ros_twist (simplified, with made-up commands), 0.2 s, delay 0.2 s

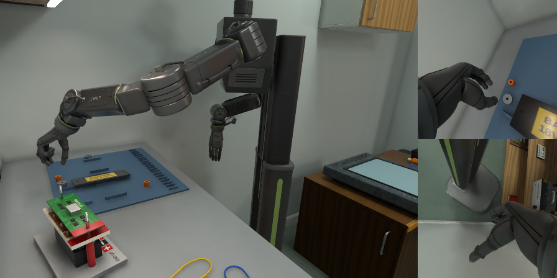R 87 -249 804, -5 -60 -80, 10 79 -60, 81, tips 13 -10 103, 18 89 104, 3 90 105, -11 90 102, -24 88 86. L 617 252 950, -1 0 -100, -100 6 1, 25, tips 13 -21 104, 20 -58 105, 5 -58 105, -8 -34 55, -18 -32 49. Base. Camera 220 1046 1285, -6 -95 -31, -100 5 3

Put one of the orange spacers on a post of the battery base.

right_twist: {linear: {x: 0.000, y: 0.000, z: 0.000}, angular: {x: 0.00, y: 0.00, z: 0.00}}
right_gripper: {position: 0.081}
right_thumb: {thumb_x: 0.000, thumb_y: 0.000, thumb_z: 0.000}
right_index: {index_x: 0.000, index_y: 0.000, index_z: 0.000}
right_middle: {middle_x: 0.000, middle_y: 0.000, middle_z: 0.000}
right_ring: {ring_x: 0.000, ring_y: 0.000, ring_z: 0.000}
right_little: {little_x: 0.000, little_y: 0.000, little_z: 0.000}
left_twist: {linear: {x: 0.013, y: -0.018, z: -0.031}, angular: {x: 0.00, y: -0.01, z: -0.04}}
left_gripper: {position: 0.025}
left_thumb: {thumb_x: 0.000, thumb_y: 0.000, thumb_z: 0.000}
left_index: {index_x: 0.000, index_y: 0.000, index_z: 0.000}
left_middle: {middle_x: 0.000, middle_y: 0.000, middle_z: 0.000}
left_ring: {ring_x: 0.000, ring_y: 0.000, ring_z: 0.000}
left_little: {little_x: 0.000, little_y: 0.000, little_z: 0.000}
cmd_vel: {linear: {x: 0.000, y: 0.000}, angular: {z: 0.00}}
